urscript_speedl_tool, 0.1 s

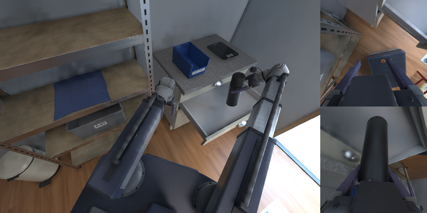R 494 639 590, -56 79 24, -38 1 -93, 73. L 34 688 435, 0 100 -1, 91 0 -42, 80. Camera 1438, 0 83 56, 100 0 0

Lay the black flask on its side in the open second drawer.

speedl(in_tool([0.062, 0.030, 0.035, -0.30, 0.49, -0.40]), a=5) # right
rq_move(54) # right
speedl(in_tool([0.000, 0.000, 0.000, 0.00, 0.00, 0.00]), a=5) # left
rq_move(0) # left
